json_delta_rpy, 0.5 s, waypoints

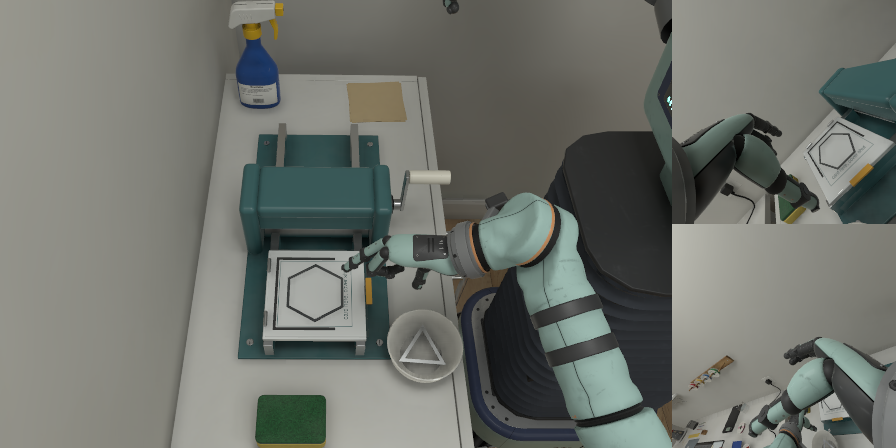R 411 38 497, 10 99 -13, 97 -13 -23, 81, tips 13 -10 103, 18 89 104, 3 90 105. L 510 180 181, 34 -2 -94, -94 5 -34, 60, tips 13 10 103, 13 -89 104, 5 -36 63. Camera 585 547 840, -2 -56 -83, -100 0 2

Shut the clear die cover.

{"done": true}
